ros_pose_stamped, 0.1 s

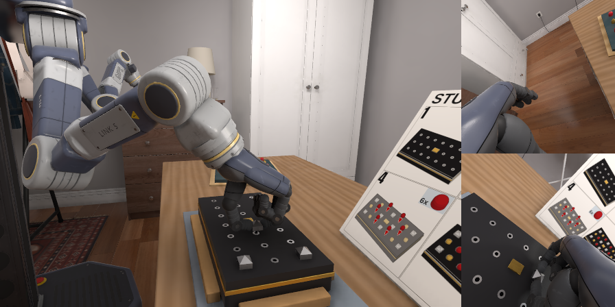R 328 -663 53, 0 0 -100, 96 -28 0, 5, tips 17 33 106, 18 60 108, 7 45 63, -10 43 56, -22 41 51. L 402 175 194, 0 -1 -100, -100 0 0, 96, tips 15 12 123, 21 -106 124, 4 -106 125, -13 -107 122, -28 -104 102. Base. Camera 108 -942 248, 51 83 -21, 85 -52 0
right_pose: {position: {x: 0.3282, y: -0.6631, z: 0.0527}, orientation: {x: 0.801, y: 0.599, z: -0.002, w: 0.001}}
right_gripper: {position: 0.0046}
right_thumb: {thumb_x: 0.0173, thumb_y: 0.0326, thumb_z: 0.1064}
right_index: {index_x: 0.0184, index_y: 0.0596, index_z: 0.1076}
right_middle: {middle_x: 0.0066, middle_y: 0.0447, middle_z: 0.0629}
right_ring: {ring_x: -0.0100, ring_y: 0.0425, ring_z: 0.0560}
right_little: {little_x: -0.0218, little_y: 0.0414, little_z: 0.0510}
left_pose: {position: {x: 0.4018, y: 0.1746, z: 0.1942}, orientation: {x: 0.706, y: -0.708, z: 0.006, w: 0.003}}
left_gripper: {position: 0.0960}
left_thumb: {thumb_x: 0.0151, thumb_y: 0.0120, thumb_z: 0.1231}
left_index: {index_x: 0.0211, index_y: -0.1057, index_z: 0.1242}
left_middle: {middle_x: 0.0040, middle_y: -0.1062, middle_z: 0.1253}
left_ring: {ring_x: -0.0125, ring_y: -0.1069, ring_z: 0.1215}
left_little: {little_x: -0.0281, little_y: -0.1044, little_z: 0.1022}
base: {forward: 0.0000, left: 0.0000, turn_left: 0.000}

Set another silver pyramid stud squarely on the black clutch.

right_pose: {position: {x: 0.3279, y: -0.6633, z: 0.0480}, orientation: {x: 0.801, y: 0.598, z: -0.002, w: 0.001}}
right_gripper: {position: 0.0000}
right_thumb: {thumb_x: 0.0184, thumb_y: 0.0396, thumb_z: 0.1030}
right_index: {index_x: 0.0194, index_y: 0.0531, index_z: 0.1046}
right_middle: {middle_x: 0.0066, middle_y: 0.0442, middle_z: 0.0635}
right_ring: {ring_x: -0.0102, ring_y: 0.0427, ring_z: 0.0557}
right_little: {little_x: -0.0214, little_y: 0.0414, little_z: 0.0509}
left_pose: {position: {x: 0.4015, y: 0.1744, z: 0.1942}, orientation: {x: 0.706, y: -0.708, z: 0.006, w: 0.003}}
base: {forward: 0.0001, left: -0.0002, turn_left: 0.000}
